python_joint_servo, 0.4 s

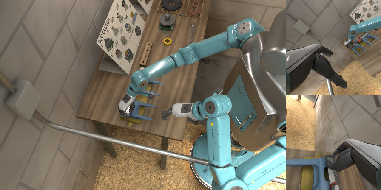R joints 47 19 -39 62 42 -55 -6, 610 -174 931, 0 1 -100, 89 45 1, 9, tips 15 30 124, 15 65 126, 7 43 74. L joints 82 25 -50 122 64 -107 55, 408 60 1263, 0 0 -100, -90 43 0, 96, tips 15 12 123, 21 -106 124, 4 -107 125. Torso joints 431. Base. Camera 584 468 2256, -5 -48 -88, -98 18 -5
right.servo_j([0.824, 0.331, -0.675, 1.080, 0.737, -0.958, -0.110])
right.gripper.move(0.009)
right.move_thumb(0.015, 0.030, 0.124)
right.move_index(0.015, 0.065, 0.126)
right.move_middle(0.007, 0.043, 0.074)
left.servo_j([1.426, 0.428, -0.878, 2.128, 1.112, -1.876, 0.952])
left.gripper.move(0.096)
left.move_thumb(0.015, 0.012, 0.123)
left.move_index(0.021, -0.106, 0.124)
left.move_middle(0.004, -0.107, 0.125)
torso.move(0.431)
base.move(0.000, 0.000, 0.000)

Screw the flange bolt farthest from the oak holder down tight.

right.servo_j([0.805, 0.345, -0.669, 1.095, 0.778, -0.925, -0.173])
right.gripper.move(0.001)
right.move_thumb(0.015, 0.036, 0.123)
right.move_index(0.016, 0.056, 0.124)
right.move_middle(0.006, 0.043, 0.073)
